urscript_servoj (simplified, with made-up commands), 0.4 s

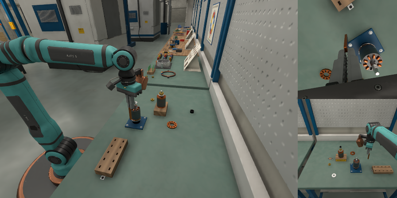R joints -22 -11 107 -1 84 -59, 512 181 195, 0 -1 -100, -99 15 0, 4. Camera 829 -254 555, -38 76 -52, 90 43 -3
servoj([-0.3850, -0.1839, 1.8606, -0.0088, 1.4695, -1.0304])
rq_move(246)

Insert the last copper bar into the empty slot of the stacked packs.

servoj([-0.5839, -0.1104, 1.7533, -0.0005, 1.4992, -0.6216])
rq_move(255)
